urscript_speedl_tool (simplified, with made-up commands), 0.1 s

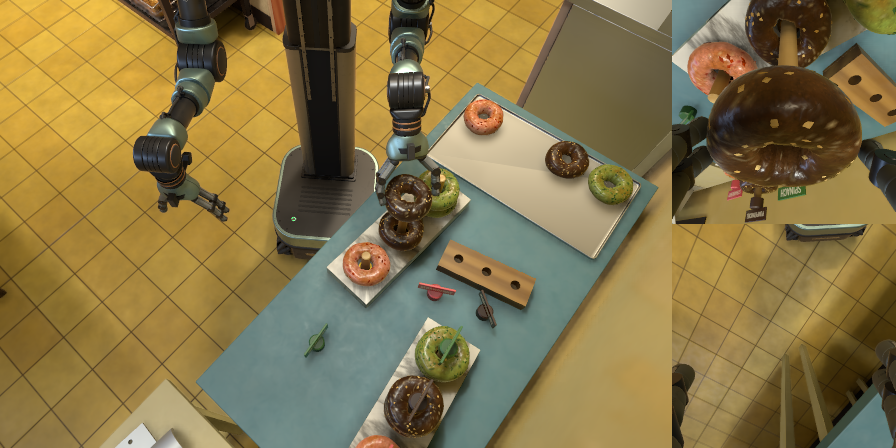R -367 1006 530, 0 100 0, 99 0 -10, 126, tips 0 -75 146, 12 74 147, -12 74 147. L 135 952 536, 7 84 -54, 99 0 13, 105, tips 0 62 146, 12 -59 147, -12 -60 147. Base. Camera 1190, -3 90 44, 100 3 0

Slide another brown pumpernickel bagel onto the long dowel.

right: speedl(in_tool([0.000, 0.000, 0.000, 0.00, 0.00, 0.00]), a=5)
right: rq_move(0)
right: set_thumb([0.000, 0.000, 0.000])
right: set_index([0.000, 0.000, 0.000])
right: set_middle([0.000, 0.000, 0.000])
left: speedl(in_tool([0.052, 0.004, 0.077, 0.04, 0.09, -0.03]), a=5)
left: rq_move(73)
left: set_thumb([0.000, 0.000, 0.000])
left: set_index([0.000, 0.000, 0.000])
left: set_middle([0.000, 0.000, 0.000])
set_base([0.000, 0.000, 0.00])
